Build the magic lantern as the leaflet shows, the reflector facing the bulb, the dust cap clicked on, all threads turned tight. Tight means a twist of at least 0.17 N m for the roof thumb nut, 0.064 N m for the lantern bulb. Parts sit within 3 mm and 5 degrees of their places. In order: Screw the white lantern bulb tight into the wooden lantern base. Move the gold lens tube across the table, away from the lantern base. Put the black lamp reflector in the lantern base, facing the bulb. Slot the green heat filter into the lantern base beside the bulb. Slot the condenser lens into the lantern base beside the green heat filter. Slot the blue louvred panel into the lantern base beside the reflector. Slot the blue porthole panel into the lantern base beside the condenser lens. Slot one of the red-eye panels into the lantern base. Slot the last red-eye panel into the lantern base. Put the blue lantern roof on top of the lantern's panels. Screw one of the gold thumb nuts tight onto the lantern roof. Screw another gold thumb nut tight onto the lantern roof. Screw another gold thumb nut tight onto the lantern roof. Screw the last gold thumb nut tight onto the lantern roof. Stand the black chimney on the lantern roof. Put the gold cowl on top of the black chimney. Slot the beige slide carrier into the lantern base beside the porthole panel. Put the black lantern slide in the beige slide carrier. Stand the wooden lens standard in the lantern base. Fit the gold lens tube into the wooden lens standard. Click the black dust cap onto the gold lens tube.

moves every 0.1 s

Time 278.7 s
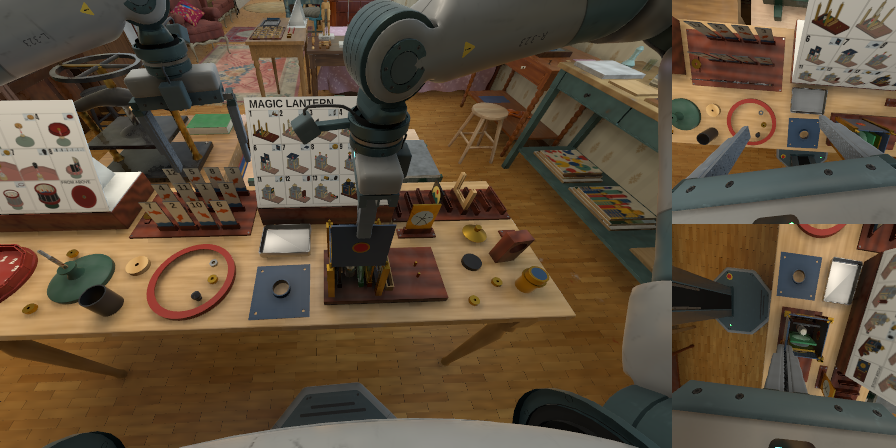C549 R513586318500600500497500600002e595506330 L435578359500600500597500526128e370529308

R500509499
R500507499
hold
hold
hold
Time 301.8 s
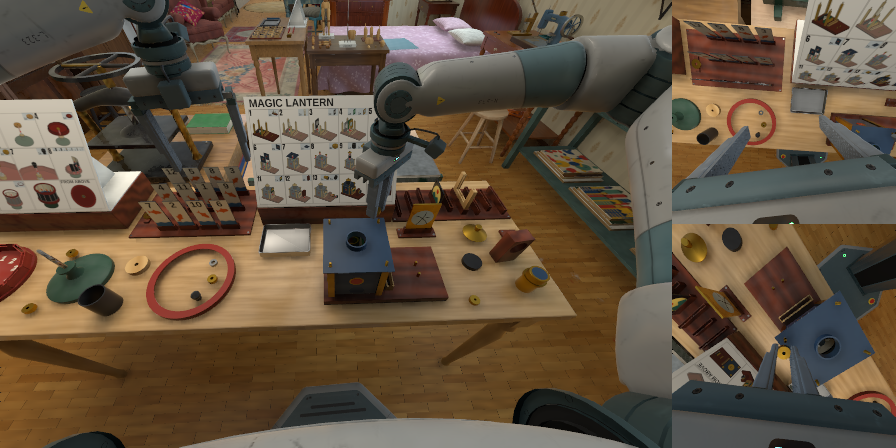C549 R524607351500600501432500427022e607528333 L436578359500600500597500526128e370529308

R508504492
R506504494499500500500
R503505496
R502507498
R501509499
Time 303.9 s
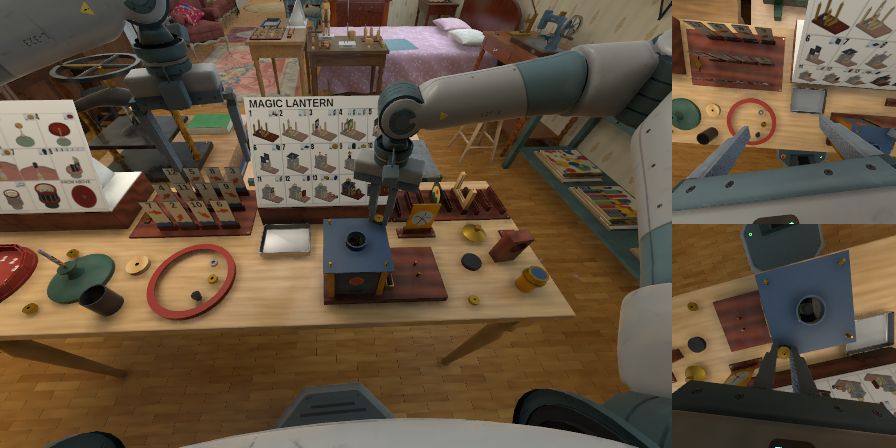C549 R526613349500600500410500543022e608528333 L435578359500600500597500526128e370529308

R500501500500574500500
R500501500500574500500e495492500
R501501500500574500500
R501501500500574500500
R500501500500574500500e495493500
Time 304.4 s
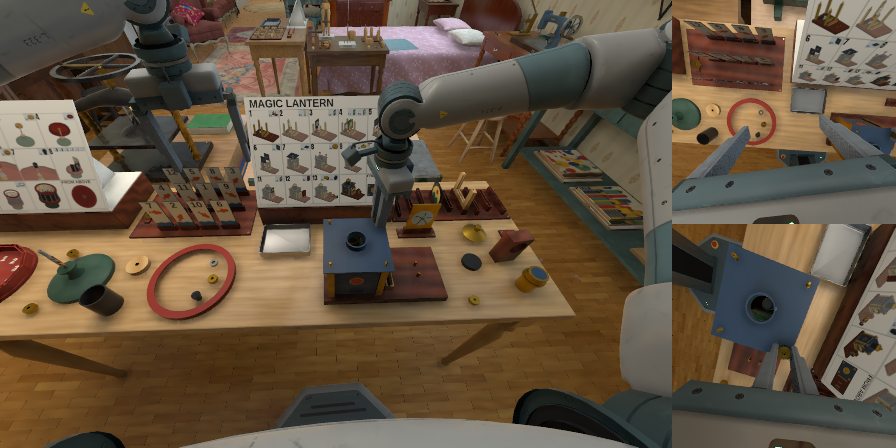C549 R526613349500600500488500599022e607525333 L435578359500600500597500526128e370529308

R501501500500574500500
R501501500500574500500e495490499
R501501500500574500500
R501501500500573500500
R501501500500573500500e494489499
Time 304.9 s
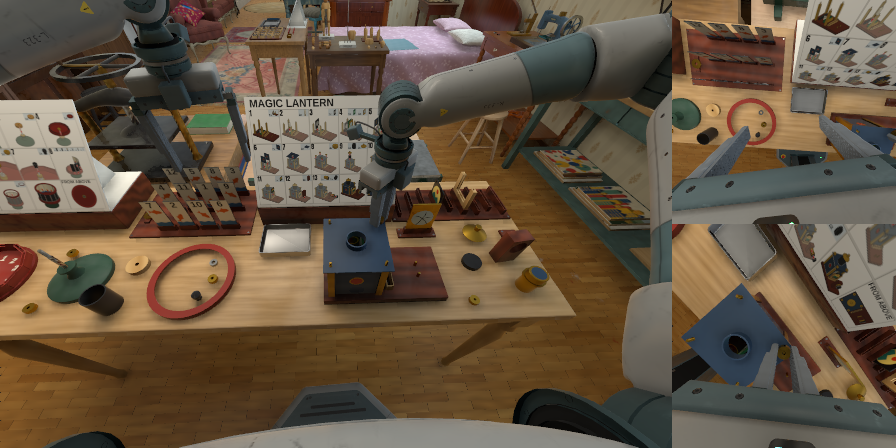C549 R526613349500600500570500572022e606521332 L435578359500600500597500526128e370529308

R501501500500574500500
R501501500500574500500
R501501500500574499500
R501501500500574499500
R501501500500574499500e492488499
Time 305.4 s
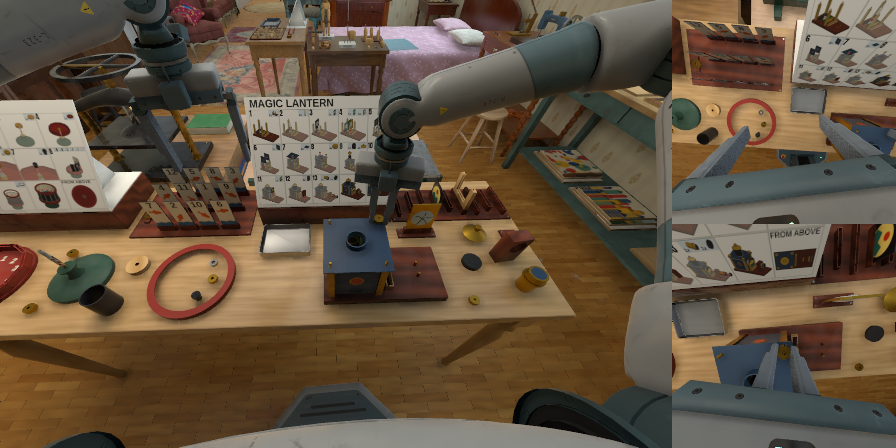C549 R526613349500600500598500481022e604517331 L435578359500600500597500526128e370529308

R501501500500574500500
R501501500500572499500
R501501500500565499500
R501501500500554499500e492489499
R501501500500537500500
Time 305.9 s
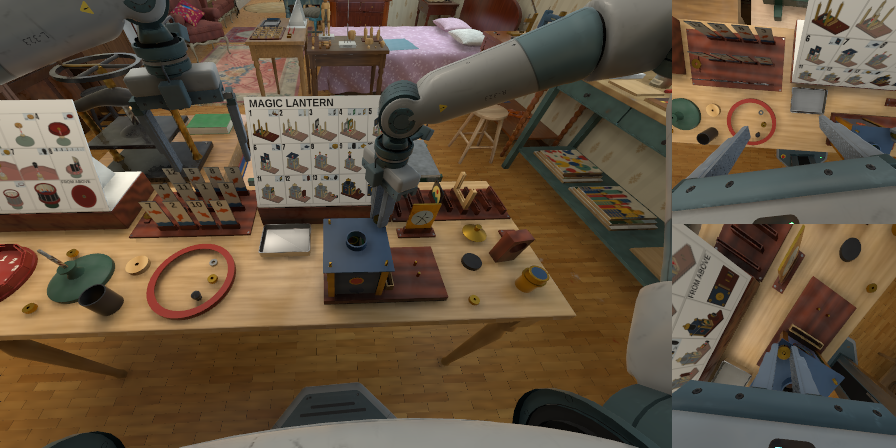C549 R526613349500600500539500408022e602512330 L435578359500600500597500526128e370529308

hold
hold
hold
hold
hold
R501501500501500500512
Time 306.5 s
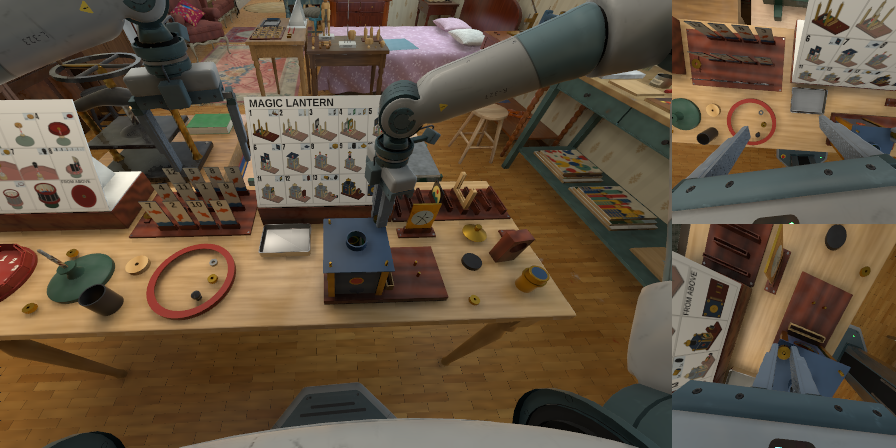C549 R526613349500600500528500404022e602510330 L435578359500600500597500526128e370529308

hold
hold
R500499498500500500500
R500498498500498500500
R500498498500486500500
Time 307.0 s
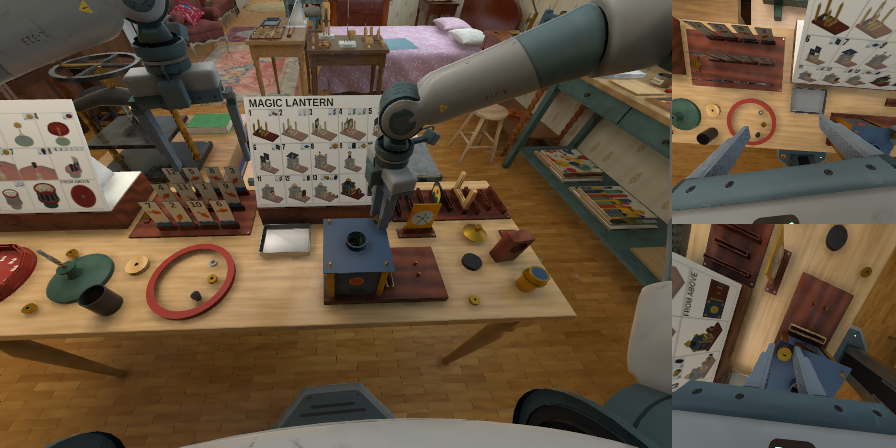C549 R526613349500600500528500404034e601510329 L435578359500600500597500526128e370529308

R500499499500471500500
R500499499500453500500
R500499499500439500500e503512504
R500499499500430500500
R501499499500426500500
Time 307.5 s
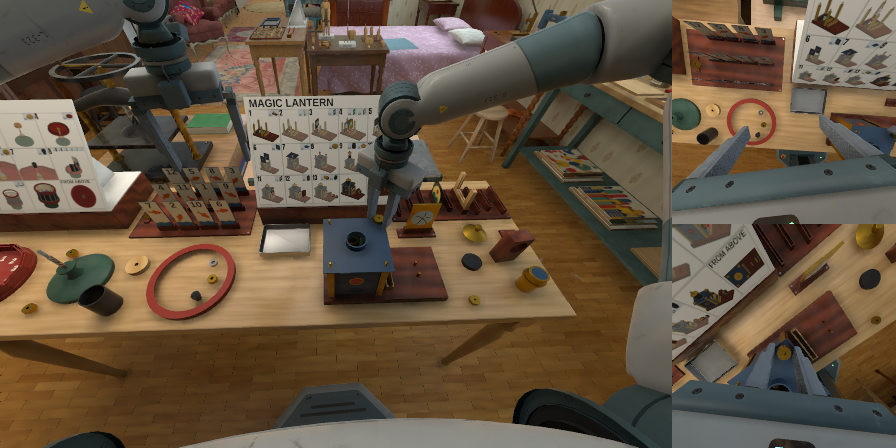C549 R526613349500600500578500438034e603513330 L435578359500600500597500526128e370529308

R500499499500424500500
R500500499500424500500e504515504
R500500499500423500500
R500499499500424500500
R501499499500423500500e503513503
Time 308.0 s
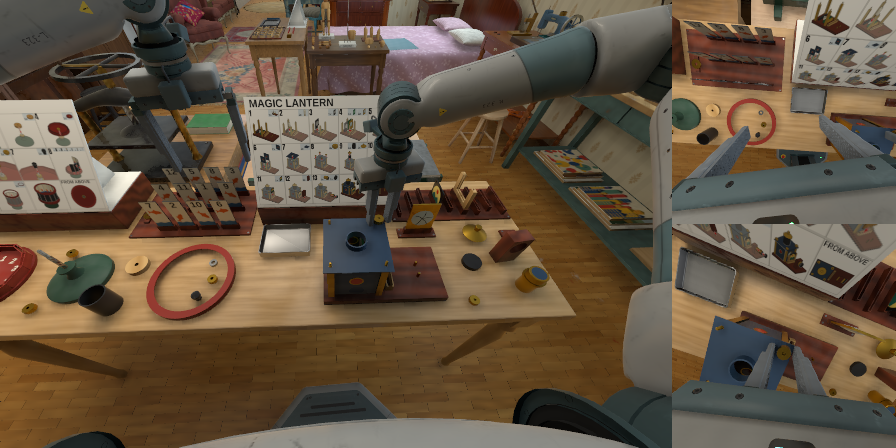C549 R526613349500600500593500535034e605519331 L435578359500600500597500526128e370529308

R501499499500424500500
R501500499500424500500e504510502
R500500499500424500500
R500499499500423500500
R500499499500423500500e503511502
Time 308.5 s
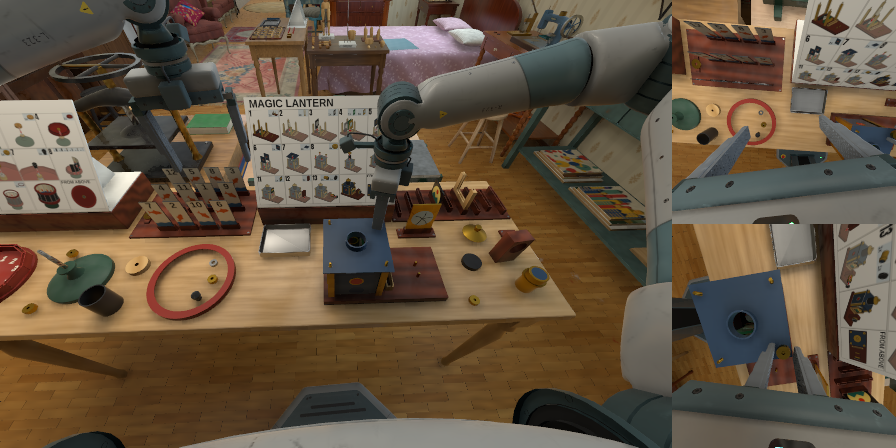C549 R526613349500600500527500596034e606523332 L435578359500600500597500526128e370529308

R500499499500423500500
R501499499500424500500
R501499499500424500500e501510502
R500500499499424500500
R500499499500423500500
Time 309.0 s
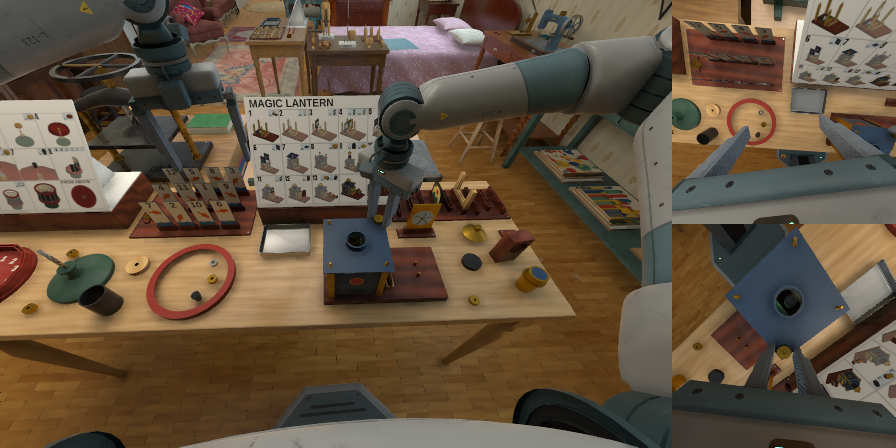C549 R526613349500600500423500564034e608527333 L435578359500600500597500526128e370529308

R500499499500423500500e500509502
R501500499500424500500
R500499499500424500500
R500499499500424500500e500509502
R500499499500425500500
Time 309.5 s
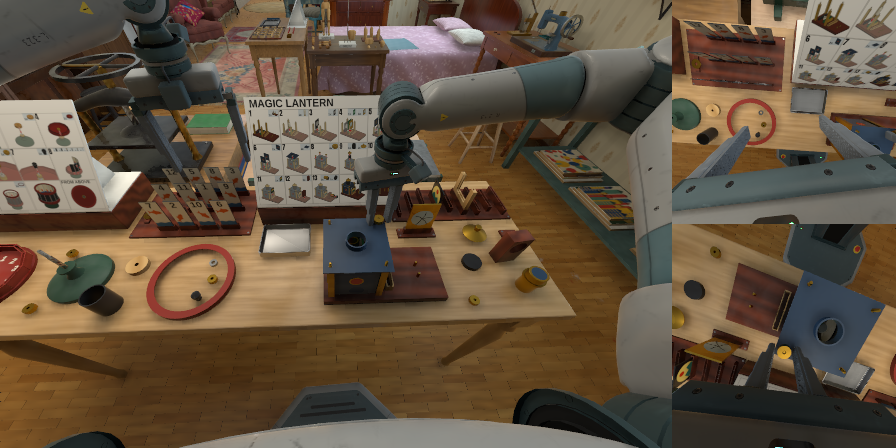C549 R526613349500600500406500466034e609531333 L435578359500600500597500526128e370529308

R500500499500433500500
R500500499500444500500e498506502
R501499499500463500500
hold
R501499499501492500500
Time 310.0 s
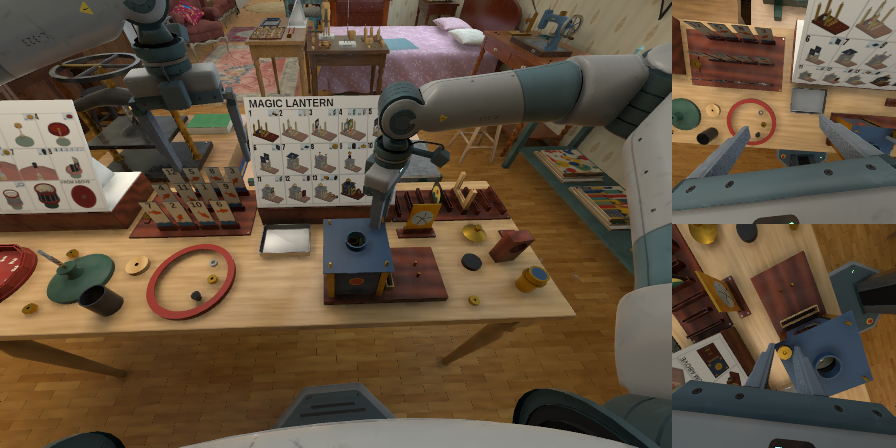C549 R526613349500600499450499414034e609533333 L435578359500600500597500526128e370529308

R500499499501497500466
hold
hold
hold
R501499500500503500500
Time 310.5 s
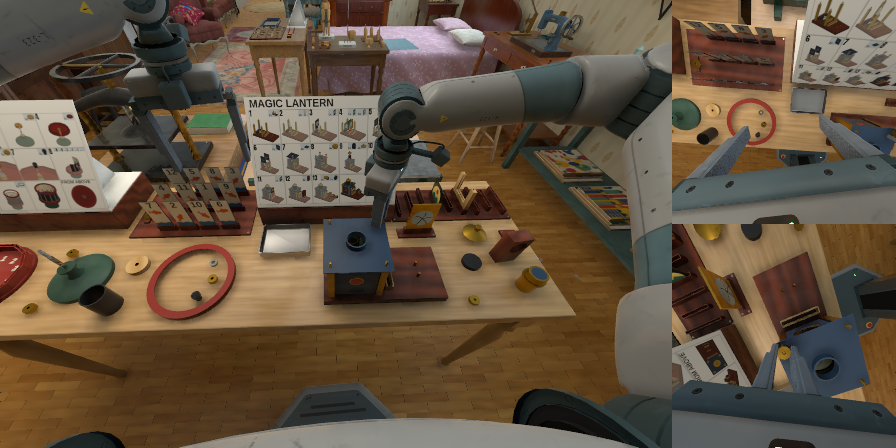C549 R526613349500600500452500412022e609533333 L435578359500600500597500526128e370529308

R501499500500514500500
R501499500500529500500
R501499500500548500500e497495500
R501499500500562500500
R501499500500571500500
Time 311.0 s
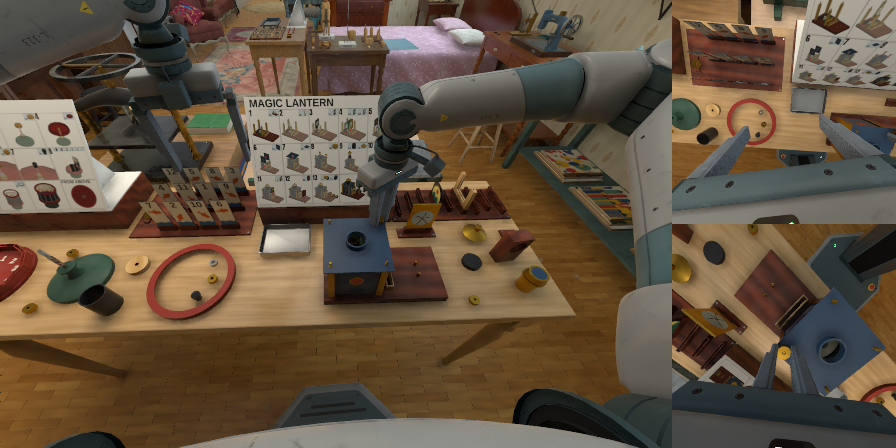C549 R526613349500600500415500447022e609531333 L435578359500600500597500526128e370529308

R501499500500575500500e496492500
R501499500500577500500
R501499500500577500500
R501499500500577500500e496492500
R501499500500577500500
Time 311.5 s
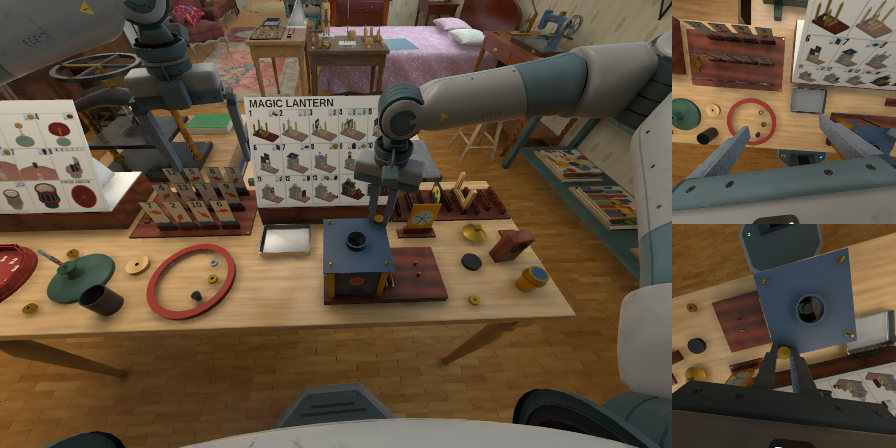C549 R526613349500600500411500545022e608529333 L435578359500600500597500526128e370529308

R500499500500578500500
R500499500500578500500e495492500
R500499500500578500500
R500499500500577500500e495489499
R500499500500577500500
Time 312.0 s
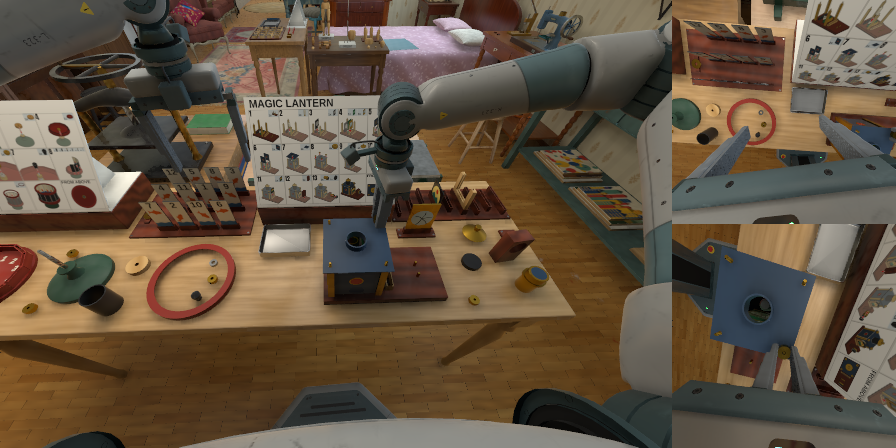C549 R526613349500600500484500599022e607525333 L435578359500600500597500526128e370529308

R500499500500577500500
R500499500500578500500e495489499
R500499500500578500500
R500499500500578500500
R500499500500577500500e494489499
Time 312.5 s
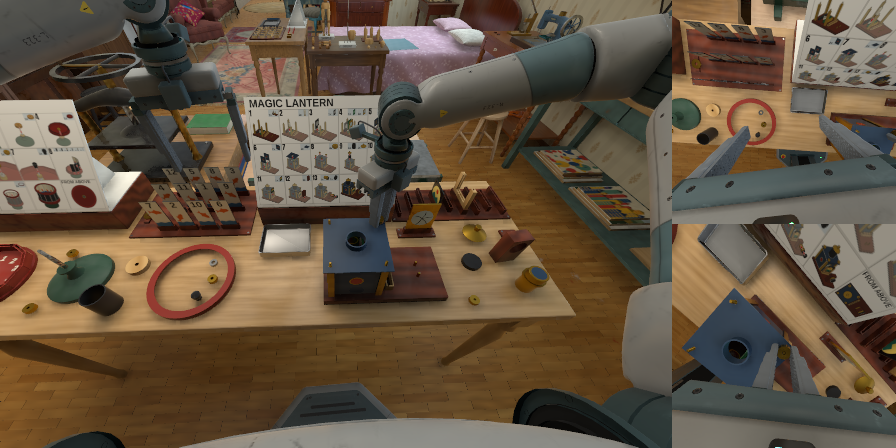C549 R526613349500600500583500555022e606521332 L435578359500600500597500526128e370529308

R500499500500577500500
R500499500501577500500
R500499500501578500500e492488499
R501499500501578499500
R501499500500578499500e491485498
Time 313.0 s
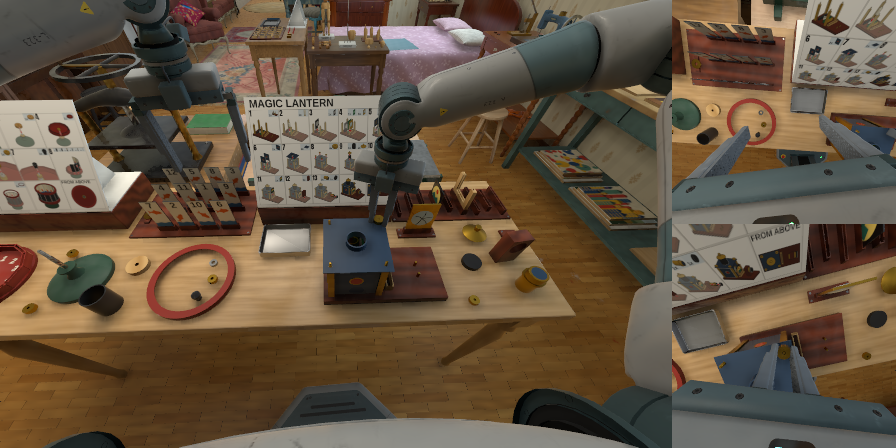C549 R526613349500600500590500456022e604516331 L435578359500600500597500526128e370529308

R501499500500576499500
R501499500500568499500
R501499500500557499500
R501499500500538500500
hold
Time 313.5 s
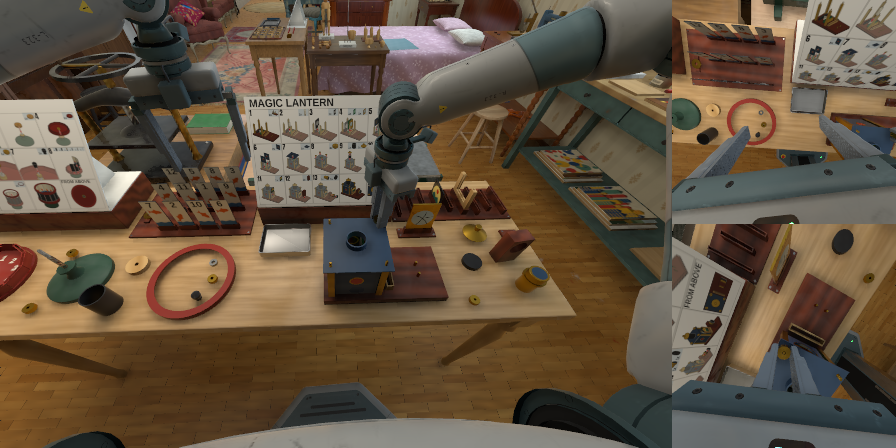C549 R526613349500600500532500405022e602511330 L435578359500600500597500526128e370529308

hold
hold
hold
hold
R501499500500501500512
hold
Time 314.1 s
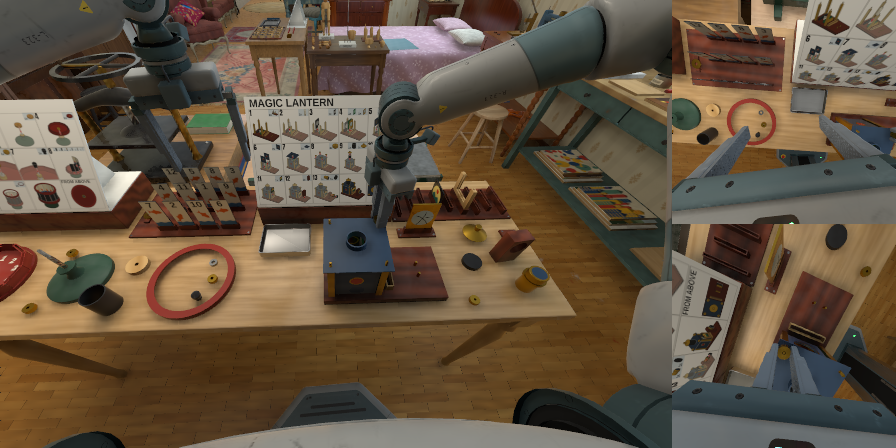C549 R526613349500600500528500404030e602511330 L436578359500600500597500526128e370529308

hold
hold
R500499499500497500500
R500499499500486500500
R500499499500471500500e500505503
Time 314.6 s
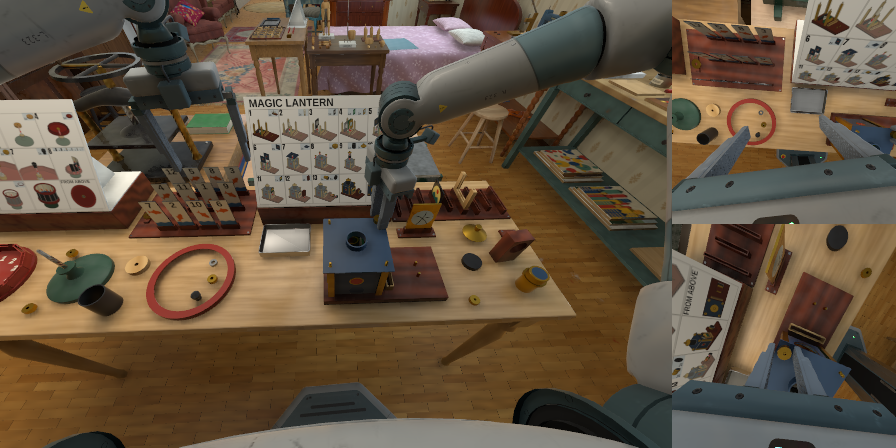C549 R526613349500600500531500405034e602511330 L435578359500600500597500526128e370529308

R500499499500453500500
R500499499501439500500
R501500499500430500500
R501499499500425500500e505514503
R501499499500424500500
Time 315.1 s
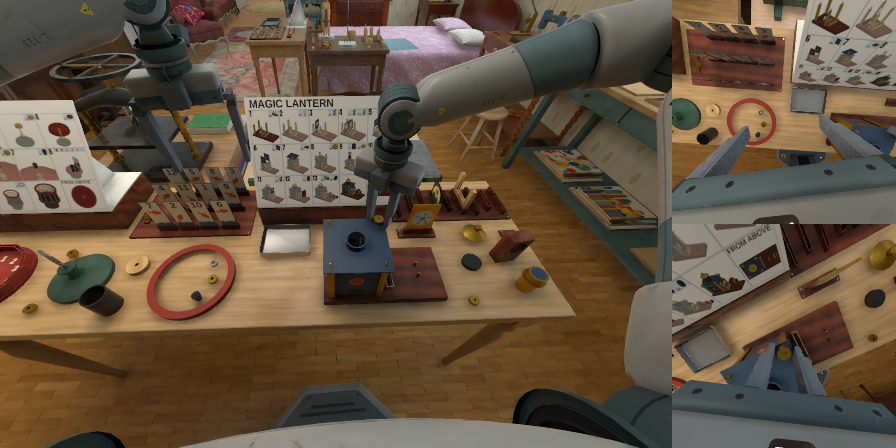C549 R526614349500600500589500455034e604516331 L435578359500600500597500526128e370529308

R500499499500424500500
R500499499500424500500e504513503
R500500499500423500500
R500500499500423500500
R500499499500423500500e505511502
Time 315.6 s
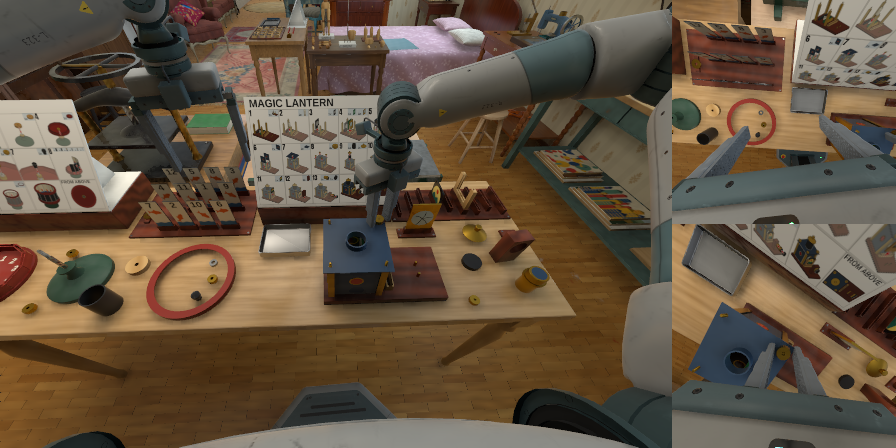C549 R526613349501600500584500554034e605520332 L435578359500600500597500526128e370529308

R501499498500424500500
R501499499500424501500
R501499499500424500500e503511502
R500500499500424500500
R500499499500423500500
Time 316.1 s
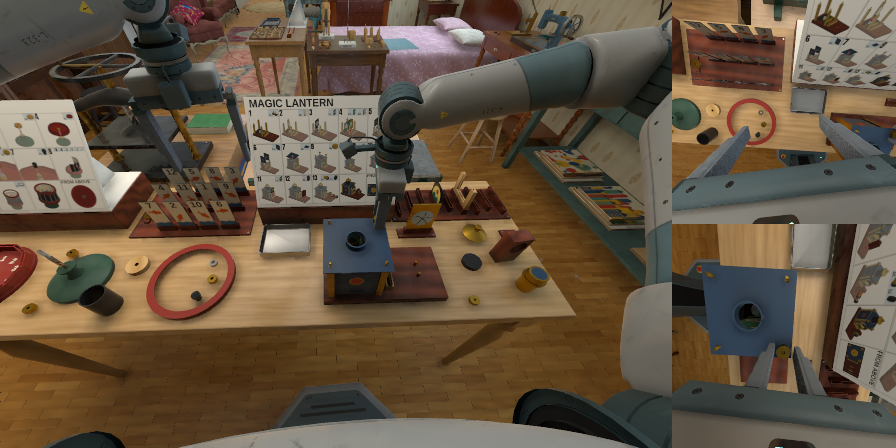C549 R526613349500600500496500600034e607525332 L435578359500600500597500526128e370529308

R500500499500423500500e501510502
R500499499500423500500
R500499499500424500500
R500499499500424500500e500509502
R501499499500424499500
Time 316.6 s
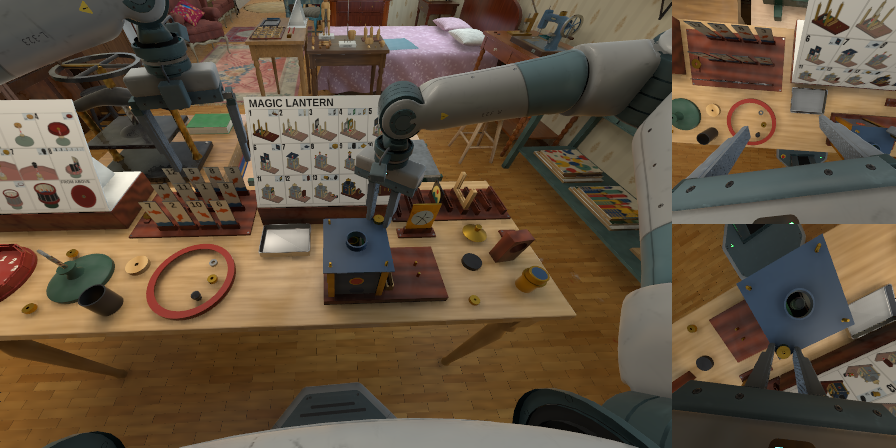C549 R526613349500600500417500556034e608528333 L435578359500600500597500526128e370529308

R501500499500424499500
R500500499500423500500e501509502
R500499499500423500500
R501499499500425500500
R501499498500433500500e501507501
